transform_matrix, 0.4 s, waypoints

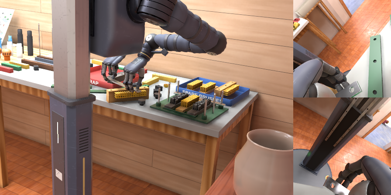R 235 50 85, 0 -1 -100, -100 5 0, 17, tips 15 32 124, 23 64 125, 6 64 125, -10 43 56, -22 42 51. L 244 237 82, 0 0 -100, 100 -5 0, 17, tips 15 -29 124, 24 -60 125, 6 -61 125, -10 -43 56, -22 -41 51. Base. Camera -775 -1063 561, 66 68 -32, 73 -68 6
right matrix: -0.053 -0.999 0.001 0.235 -0.999 0.053 -0.012 0.050 0.012 -0.002 -1.000 0.085; gripper: 0.017; thumb: 0.015 0.032 0.124; index: 0.023 0.064 0.125; middle: 0.006 0.064 0.125; ring: -0.010 0.043 0.056; little: -0.022 0.042 0.051
left matrix: 0.053 0.999 -0.002 0.244 0.999 -0.053 -0.001 0.237 -0.001 -0.002 -1.000 0.082; gripper: 0.017; thumb: 0.015 -0.029 0.124; index: 0.024 -0.060 0.125; middle: 0.006 -0.061 0.125; ring: -0.010 -0.043 0.056; little: -0.022 -0.041 0.051
base: 0.000 0.000 0.000

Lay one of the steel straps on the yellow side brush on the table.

right matrix: -0.056 -0.998 0.001 0.234 -0.998 0.056 -0.003 0.053 0.003 -0.001 -1.000 0.063; gripper: 0.002; thumb: 0.017 0.048 0.118; index: 0.022 0.056 0.122; middle: 0.006 0.055 0.121; ring: -0.010 0.042 0.056; little: -0.021 0.041 0.052
left matrix: 0.052 0.999 -0.003 0.245 0.999 -0.052 0.004 0.238 0.004 -0.003 -1.000 0.064; gripper: 0.002; thumb: 0.017 -0.047 0.118; index: 0.022 -0.051 0.122; middle: 0.006 -0.051 0.121; ring: -0.010 -0.044 0.056; little: -0.021 -0.041 0.052
base: 0.000 0.000 -0.001
